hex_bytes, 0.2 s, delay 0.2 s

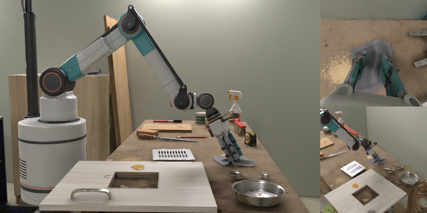R 312 382 1423, 46 86 -22, -42 0 -91, 45. Camera 414, 0 13 99, 100 0 0

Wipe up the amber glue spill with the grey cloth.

7E980C7F1800800800CBE
